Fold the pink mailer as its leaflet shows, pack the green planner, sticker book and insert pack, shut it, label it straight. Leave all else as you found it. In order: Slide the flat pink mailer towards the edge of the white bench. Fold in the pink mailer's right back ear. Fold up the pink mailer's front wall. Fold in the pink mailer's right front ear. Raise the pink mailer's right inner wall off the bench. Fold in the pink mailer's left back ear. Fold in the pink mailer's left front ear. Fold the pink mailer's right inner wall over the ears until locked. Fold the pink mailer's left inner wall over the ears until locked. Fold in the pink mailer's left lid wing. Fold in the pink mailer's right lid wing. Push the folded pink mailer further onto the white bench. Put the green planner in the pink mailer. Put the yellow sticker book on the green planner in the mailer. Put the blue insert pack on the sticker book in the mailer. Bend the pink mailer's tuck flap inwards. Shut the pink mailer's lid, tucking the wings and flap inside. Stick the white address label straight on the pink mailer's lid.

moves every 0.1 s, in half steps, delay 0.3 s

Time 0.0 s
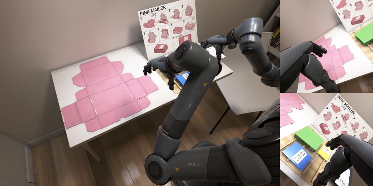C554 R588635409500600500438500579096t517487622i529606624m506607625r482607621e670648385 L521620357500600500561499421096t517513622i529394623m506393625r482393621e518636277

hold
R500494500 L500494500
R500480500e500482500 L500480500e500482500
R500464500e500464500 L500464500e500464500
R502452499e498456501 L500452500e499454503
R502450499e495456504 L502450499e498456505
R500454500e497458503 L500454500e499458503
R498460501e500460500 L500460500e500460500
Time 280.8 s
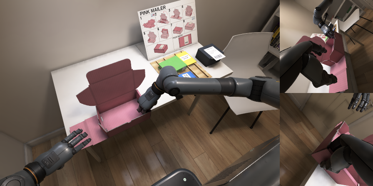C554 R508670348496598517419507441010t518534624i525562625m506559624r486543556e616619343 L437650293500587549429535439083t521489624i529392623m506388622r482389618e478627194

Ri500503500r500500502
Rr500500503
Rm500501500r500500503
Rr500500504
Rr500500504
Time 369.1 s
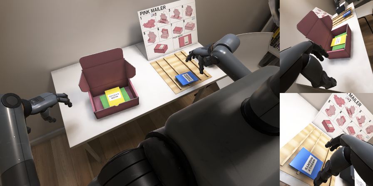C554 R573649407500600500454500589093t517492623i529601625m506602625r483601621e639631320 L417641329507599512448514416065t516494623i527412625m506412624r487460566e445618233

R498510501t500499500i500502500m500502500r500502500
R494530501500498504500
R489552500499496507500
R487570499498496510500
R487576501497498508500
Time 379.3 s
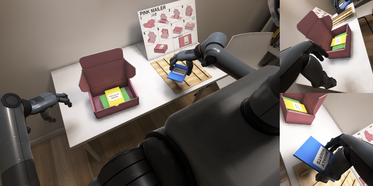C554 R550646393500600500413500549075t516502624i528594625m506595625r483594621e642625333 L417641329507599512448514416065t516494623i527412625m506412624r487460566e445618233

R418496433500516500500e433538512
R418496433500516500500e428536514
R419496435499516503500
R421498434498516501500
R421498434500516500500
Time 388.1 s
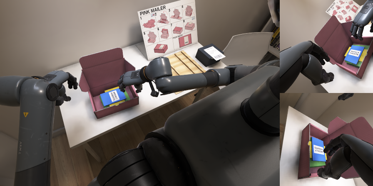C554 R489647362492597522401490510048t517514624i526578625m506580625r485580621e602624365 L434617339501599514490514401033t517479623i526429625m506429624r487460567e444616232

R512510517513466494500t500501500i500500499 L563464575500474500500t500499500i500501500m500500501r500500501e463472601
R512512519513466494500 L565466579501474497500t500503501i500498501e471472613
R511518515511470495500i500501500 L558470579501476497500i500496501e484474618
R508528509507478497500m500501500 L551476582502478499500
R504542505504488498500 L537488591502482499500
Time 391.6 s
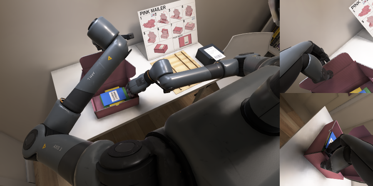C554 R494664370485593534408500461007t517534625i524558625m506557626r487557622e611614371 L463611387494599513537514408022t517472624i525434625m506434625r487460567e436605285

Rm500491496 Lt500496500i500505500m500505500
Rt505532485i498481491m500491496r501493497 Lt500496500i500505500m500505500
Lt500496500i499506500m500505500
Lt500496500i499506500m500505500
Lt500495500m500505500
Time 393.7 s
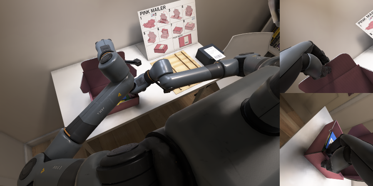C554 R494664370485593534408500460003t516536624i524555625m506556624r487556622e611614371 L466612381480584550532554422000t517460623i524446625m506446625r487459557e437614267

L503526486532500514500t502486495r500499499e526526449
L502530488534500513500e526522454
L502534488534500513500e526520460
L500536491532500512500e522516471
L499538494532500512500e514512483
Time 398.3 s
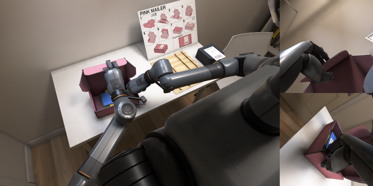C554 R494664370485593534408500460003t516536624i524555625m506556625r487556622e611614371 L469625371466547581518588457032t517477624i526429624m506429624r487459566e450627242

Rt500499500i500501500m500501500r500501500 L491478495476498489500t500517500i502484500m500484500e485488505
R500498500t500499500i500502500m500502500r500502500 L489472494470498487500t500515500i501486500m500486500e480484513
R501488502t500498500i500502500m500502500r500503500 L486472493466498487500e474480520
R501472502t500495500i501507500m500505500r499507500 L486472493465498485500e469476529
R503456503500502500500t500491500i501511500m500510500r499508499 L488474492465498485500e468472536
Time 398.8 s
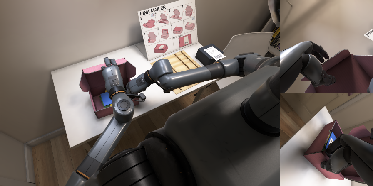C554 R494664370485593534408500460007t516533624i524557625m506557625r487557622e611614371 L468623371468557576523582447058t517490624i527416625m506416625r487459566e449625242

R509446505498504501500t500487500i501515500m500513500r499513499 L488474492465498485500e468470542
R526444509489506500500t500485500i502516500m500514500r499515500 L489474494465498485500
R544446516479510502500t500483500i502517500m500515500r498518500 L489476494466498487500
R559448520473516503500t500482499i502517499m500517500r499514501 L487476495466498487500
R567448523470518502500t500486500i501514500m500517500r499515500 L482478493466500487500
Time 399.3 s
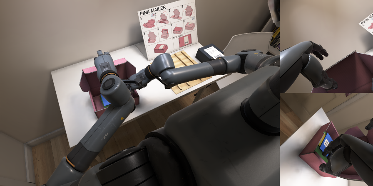C554 R495655370485593534407499462027t516524624i525568625m506567625r486567621e612611373 L464616368477582553534557425076t517500624i528408625m506407624r487459566e440618250

R569448522468516501500i501508500 L468488486470510487500
R567450523466516502500t500496500 L449502478477520486500
R556450528469518503500 L435512471481526486500
R540450537469520503500 L430514469484528487500
R512450558469520503500 L427516473484530487500
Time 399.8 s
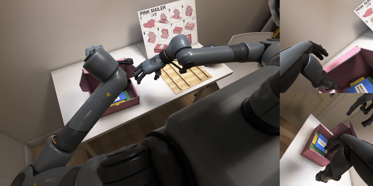C554 R511641375487598512403490477074t516502624i528592625m506592625r483591622e629597373 L459611365489596525537527411076t517500624i528408625m506407624r487459566e435611259

R482452578470522502500 L428518475485532487500
R462456584471522504500e454506531 L428518481488532488500
R453466577470518506500e448510531 L432518488491532489500
R444492551470512511500e443530525 L440516502500532489500
R434518529472506516500 L444518516506534489500
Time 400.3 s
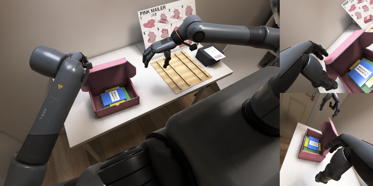C554 R517627387483598487401483499076t516501624i528592625m506593625r483593621e635587372 L441615357506599510514509401076t517500624i528408625m506407624r487459566e433605246

R428536514472502521500 L444520522509534490500
R425542509473500523500 L445518524509534490500
R437538506478500519500 L445518524509534490500
R453528503484500513500 L449518522509532490500
R477514501492500508500 L468520523506528484500
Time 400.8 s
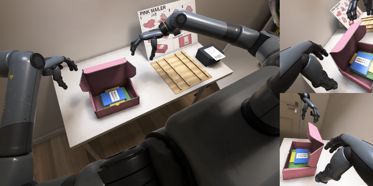C554 R500626399470588462405474515076t516501624i528592625m506593625r483593621e618597378 L425620358519598507484510402076t517500624i528408625m506407624r487459566e431604251

L489520524504526479500
R502500499 L512522528502524475500
L524524529499520472500
L525526528498520470500
L525526528498520470500
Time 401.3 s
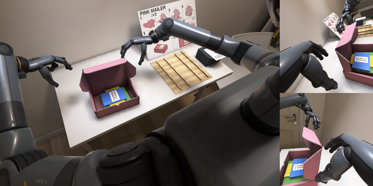C554 R489632400462578451408466518076t516501624i528592625m506593625r483593621e608605378 L415625365536593505459521411076t517500624i528408625m506407624r487459566e431604269

L523522523499516477500
L518516516499510483500
L509506507499506492500
L503500501499502498500
hold
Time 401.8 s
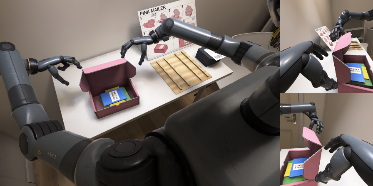C554 R489633400461579452408466518076t516501624i528592625m506593625r483593621e608605378 L422631372559581496450532420076t517500624i528408625m506407624r487459566e435601288

hold
hold
Rt500498500i500502500m500501500r500499500
Rt500494500i501507500m500504500r501484497 L500500500
Rt501490499i501511499m500509500r503458481
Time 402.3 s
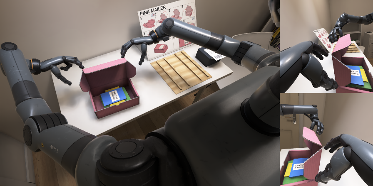C554 R489632400461579452408466518076t516501624i528592625m506593625r483593621e608605378 L424632373562578494449534421076t517500624i528408625m506407624r487459566e436600292

Rt501489498i501510498m500512500r504451458
Ri501506498r502467454
Rt500496499
hold
Ri500501500m500501500r500499494
Rt500503501i499493502m500498500r500500495
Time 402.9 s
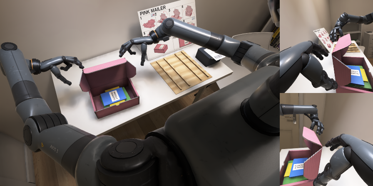C554 R489632400461579452408466518096t517489622i529605624m506605625r487541583e608605378 L424632373562578494449534421076t517500624i528408625m506407624r487459566e436600292

R497502497t500508502i499490502m500492500 L504500500
R494502496t500511502m500489500 L509502500
R489504494498500501500t500508501i500495500m500489500 L513504501499500498500
R485506491t500505500i500496500m500496500 L516506502
R483506490497500499500t500503500m500497500 L517506504497500499500
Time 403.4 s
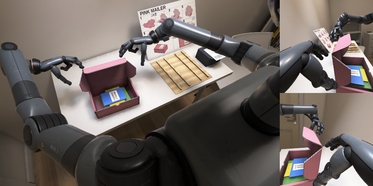C554 R489633399462579452408466518095t517490623i528600625m506604625r487540567e608605378 L424632373562578494449534421076t517500624i528408625m506407624r487459566e436600292

R483506490497500499500i500499500 L519504503
R484506489497500499500t500509501i500496501m500494500r500501498 L519504503497498499500
R484506489t499500500i500501500m500499500r500501500 L519506503
R487506490t500506500i500497500m500497499r500500499 L514504503
R488504492t500497499i500501499m500503500r500500501 L513504501
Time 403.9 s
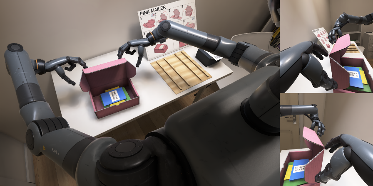C554 R485634397462578450408466519077t517500624i528593625m506594625r487540567e605606378 L428633373562578493449533421076t517500624i528408625m506407624r487459566e437603290

R478502485m500502500 L526502504
R468502477501500502500r500500501 L540502507503500501500
R469502470508500503500t500498500 L542502501508500503500
R479500468514500507500 L536502493513500505500
R495502467524500509500e523500497 L527504482521500508500
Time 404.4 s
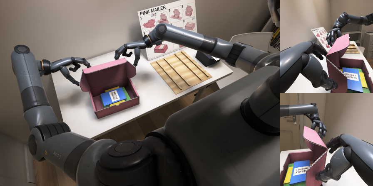C554 R481636394462577449407467519073t517503624i528592625m506592625r487541566e602607378 L433634374563577493450533420076t517500624i528408625m506407624r487459566e438607287

R507508466530502513500e537500495 L520506472529500511500
R512510468532502514500e541506489 L517508469534500513500
R514512468534500513500t500503500 L516510467535500515500t500498500
R514512468534500513500 L514512468534500513500e514528437
R514514468533500516500 L514514468534502513500
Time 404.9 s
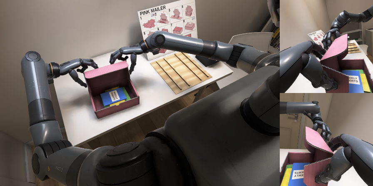C554 R477637387457582462410458513077t517499623i528593625m506593625r487541567e604608377 L442635372557582505448541426077t517501624i528408625m506407624r487459566e440616276

R512516468533500516500 L515516469532502514500t501498500
R513518470534502513500 L515518469532500514500
R512520473534502513500t501503501 L511520471534500513500
R510524474535500515500 L512522473534500513500t500497500
R511526476534500513500i500498501 L513524475532500514500
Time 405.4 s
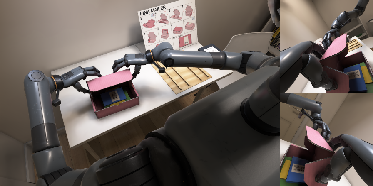C554 R480640379445583489417444497077t517500623i528594624m506593625r487541567e614613371 L445639364545583532440555442077t517500623i528407624m506407624r487459566e444624259

R510528478532500512500 L510524478530500513500
R505518487519500509500 L506516489519502509500
Ri500497500 L503506497t500498501i500501501
Rt500503500i500499500m500499500 L500502500500500500500
R499504503t500507501i500498501m500496500r500500498
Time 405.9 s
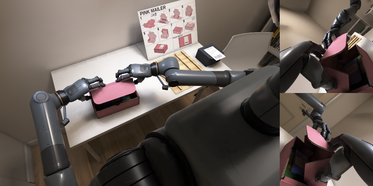C554 R483645372434574514425438478076t517501624i528594625m506593625r487541567e620625358 L448644357534575557433562460076t517500623i528407624m506407624r487459566e455631247

Rt500508501i500497501r500500497
Rt500506500 Li500501500
Rt500503500r500500497 Lt500496500i500499500m500502500
Rt499501500r500500497 Lt500493501i500501500m500504500r500500498
Rt499500500i500498500 L491496495r500500497
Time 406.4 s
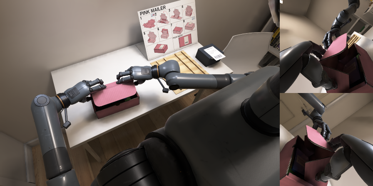C554 R483646372433573516426437476072t517503624i528594625m506590625r487541565e620626356 L448645357533573559432562462076t517500624i528407625m506407624r487459566e456632246

Rt499500500m500501500r500501498 L478486484i500503500
Rr500501500 L462476473498498501500t500498500i500501500r500500497
Rt500500499i500499500r500500501 L451470469493492505500t500506499i500499499m500496500r500500503
Rm500501500r500499502 L451468473486486508500t500506499
Rr500499503 L466472482484484509500
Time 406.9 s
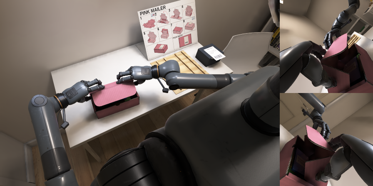C554 R483646372433573516426437477072t517503624i528594625m506589625r487541561e620626356 L446643356533573559432562462068t517494625i528408625m506411624r487459564e455631245

Rt500500501 L484486494
Rr500500502 L497498499
hold
Rt501502500r500500501 L498500501
R500500500t501506500i500497500m500499500 L497498499498498501500
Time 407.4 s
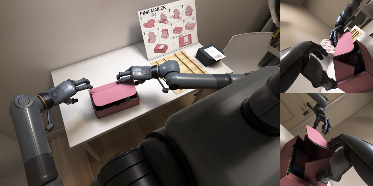C554 R483646372433573516426437476075t516501623i528594625m506590625r487540564e620626356 L436637349523580555433554450075t517499624i528407624m506407624r487459566e451627240

Rt501509500i500496500m500497499r500500498 L494494496494496502500
Rt501507500r500500497 L492490492490492507500
Rt501504500m500499500 L499488494482484508500
Rt500501500r500501498 L508490494476480510500
Ri500498500 L515490494474478511500
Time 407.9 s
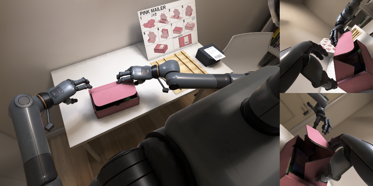C554 R483646372433573516426437476073t517502624i528594625m506589625r487540565e620626356 L435636349522581554433553448075t517499624i528407624m506407624r487459567e450626240

Rm500501500r500500501 L515490495474476509500
Rt500501500 L515490495474476509500
Rr500499502 L515492495474478511500
Rm500501500r500500502 L515492495474478511500
Rt500501500 L514490496474476509500
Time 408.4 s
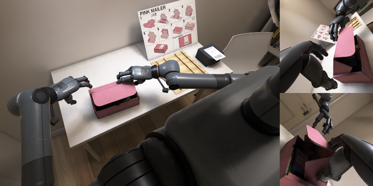C554 R483646372433573516426437476071t517503623i528594624m506588624r487541562e620626356 L436634347506593537441533427075t517499624i528407624m506407624r487459567e447620234

L514492498475476509500
Rr500500501 L518496501479476507500
Ri500499500 L522498506486470502500
L526500510490466498500
Rt501501500 L530502513493466494500
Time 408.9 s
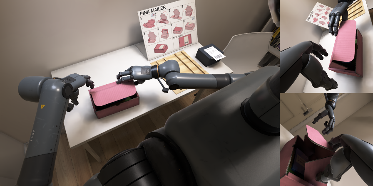C554 R483646372433573516426437477073t517502623i528594624m506590624r487541564e620626356 L440632345491599513457508410075t517499624i528407624m506407624r487459567e440612234

Rr500500501 L531504515495466493500
L531506515497464493500
L531504515497464493500
L530504513495464493500
L530504513495466493500
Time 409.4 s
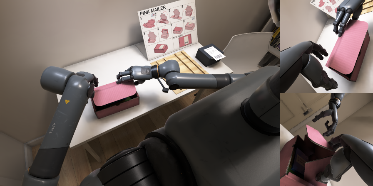C554 R483646372433573516426437477073t517502623i528594624m506590624r487541565e620626356 L447632348491600500486498401075t517499624i528407624m506407624r487459567e439613240

L531504515495466493500
L531504515495464493500
L530506513495464493500
L527506512495468493500
L517502508498482496500
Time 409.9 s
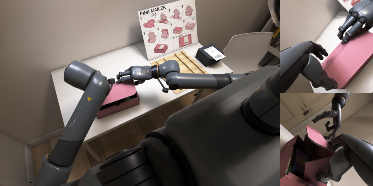C554 R483646372433573516426437476074t517501623i528594624m506590624r487541566e620626356 L455634351498600494519494402075t517499624i528407624m506407624r487459567e440617249

hold
L499500498500500500500
hold
L500502500t500497500i500505500m500503500
L510510502t500492500i499511500m500509500
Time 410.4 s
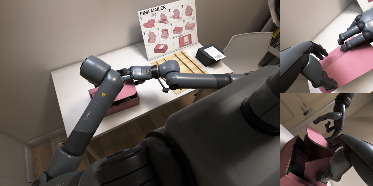C554 R483646372433573516426437476074t517501623i528594624m506590624r487541566e620626356 L461635354504600491540490409075t517499624i528407624m506407624r487459567e441621257

L518518501503502501500t500489500i499514500m500512500
L514520498505500502500t500489500i499513500m500512500
L507520495508500503500t500490500i499512500m500512500
L503518492513500505500t500490500i500499500m500501500
Rt499500500m500503500r500500501 L502516495516500506500t500491500m500497500
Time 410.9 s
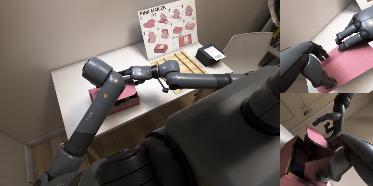C554 R483646372433573516426437476074t517501623i528594624m506590624r487541566e620626356 L463637354504600491540491409060t517492624i527417624m506415625r487459567e442621257

L501514497521500508500t500498500i500502500m500502500r500500499
Rt499500501m500503500 L500514500527500512500r500500498
L500514500530500513500t501498499i499508500m500508499
R500498500 L500514500530500513500t501495499m500506499r500500498
R512494503 L498512501532500512500t501494499i500504500
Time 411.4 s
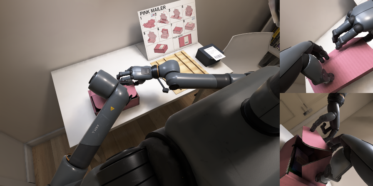C554 R483646372433573516426437476075t517500623i528593624m506592624r487541566e620626356 L463641354498600505540505409042t517480624i526422624m506420625r487459566e445623248

R525490507 L498512501532500512500m500503500
R537488510498502496500 L498514501530500513500t500495500i500503500m500503500
R544484511496504491500 L499514503530500513500t500495500
R548482514493508483500 L498514501529500511500i500503500m500503500
R548484514490512478500 L497516499527500512500t501495500i500504500r500500499
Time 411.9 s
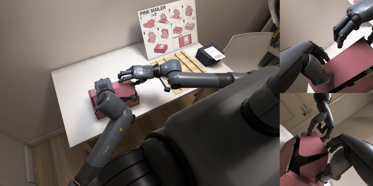C554 R486645372433573516426437476076t516500624i528593624m506593624r487541567e623624357 L463643355486594533538535414034t517479623i526429625m506429624r487459564e452625234

R545484513489514474500 L500520496524500511500t501497500e551514467
R545486513487516471500 L502522495522500510500r500500498e553514471
R544486516485516471500 L501522493518500507500e556514473
R545486518485516471500 L503522492513500505500i500502499r500499497e552512479
R543486523483516475500 L503522492t500500499e535506485
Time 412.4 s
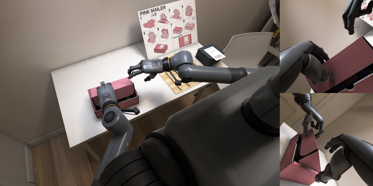C554 R499641376447584516415449487076t516500624i528593624m506593624r487541567e632618356 L463646355476580555532559426028t516476623i526431625m506431624r487459563e465629223

R543490529482518479500 L501518493500500500500t500501500i500501500m500501500e514500492
R552494539482522488500 L500510496487500495500t500502500i500501500r500500501e482494504
R563496549486526497500 L500506496476500489500m500500499r500501502e452486514
R574500555489530505500 L501504497468500486500m500500499r500501503
R583502555495530509500 L501506497466500487500t501500500
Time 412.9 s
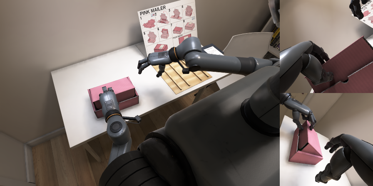C554 R512638381471595509405471508076t516500624i528593624m506593624r487541567e636610360 L464650353473574562530567432030t516477623i526431625m506431624r487458560e475631219

R589498553500532511500 L502506495465500485500t500499501i500499500m500499501r500501505
R584496548502532510500 L502508495468500486500t500499500
R552498530 L503504497479500492500i500499499r500500503
hold
R499500503502502499500 Lm500503500
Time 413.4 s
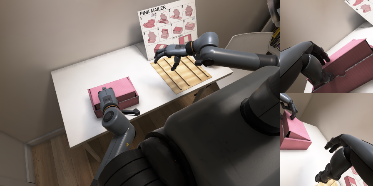C554 R532637396469595508412468536076t516500624i528593624m506593624r487541567e651602348 L464652351483591539536542417032t517478624i526430625m506429624r487460564e460627225

hold
R499500498500500500500 Lm500503499
Li500500501m500503499
hold
R503500501 Lm500503499
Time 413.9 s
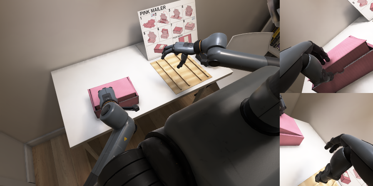C554 R539637399468594512416466543076t516500624i528593624m506593624r487541567e655601343 L465653351487594530538533414032t517477623i526429624m506428625r487460567e457627229

R531496515503510503500 L500502500489500496500m500503499
R569492533508524508500 L501506502476500489500
R592492541511532510500 L501508502468500486500m500503499
R597490538515532509500 L502512499466500487500
R600490535516532506500 L502518499465500485500
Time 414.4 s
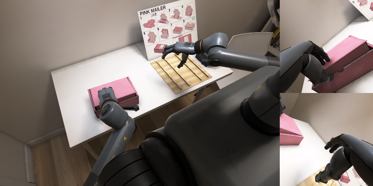C554 R541636401467593513418465545076t516500624i528593624m506593624r487541567e656600341 L465653351488595528538530413032t517477623i526429625m506429625r487460567e456627230

R601490532516532506500 L502526499465500485500
R601492532516530506500 L502534499469502485500i500502499m500505500
R602494530513528505500 L503540497473502488500m500505500
R602498528511526504500 L506544493479500492500i500502500
R600500529506526504500 L507548491i500502501m500504501
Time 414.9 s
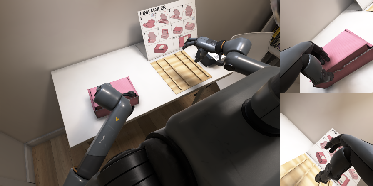C554 R566633411466587535437451560076t516500624i528593624m506593624r487541567e661605316 L465652351499600502540502409033t517477623i526428625m506428624r487460567e449626244

R600502529503524501500 L508548488m500503502
R599506527498522501500 L509548485487502495500
R597512528493522499500 Li500500502
R596514530488520498500 Lm500502502
R593516529485520496500
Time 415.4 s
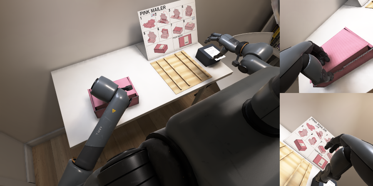C554 R594632419472582549455443569076t516500624i528593624m506593624r487541567e660606300 L464652352503600495540494409030t517477623i526430623m506431623r487460567e448626248

R592520530484518494500 L508550488m500501502
R577518527484516494500
R560516522485512496500 Lm500501502
R532508514492508497500
R509504507 Li500499501
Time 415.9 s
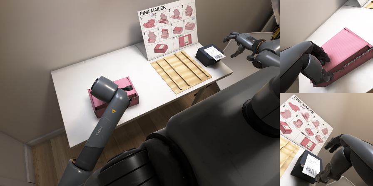C554 R621636426483588544468452582076t516500624i528593624m506593624r487541567e664597300 L464652352503600495540495409030t517477623i526430624m506430624r487460567e448626248

R499500503499500498500 Lm500500502
hold
Lm500499502
hold
Lm500499503
